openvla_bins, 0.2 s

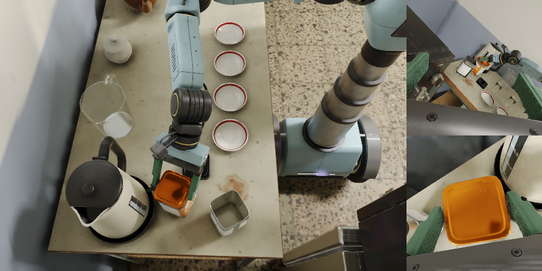R -69 120 727, -21 87 45, -92 -33 21, 81. L 601 -59 533, -89 44 -10, -44 -90 1, 110. Camera 1711, -4 -44 -90

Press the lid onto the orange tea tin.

128 130 133 128 128 128 164 128 128 128 128 128 128 255
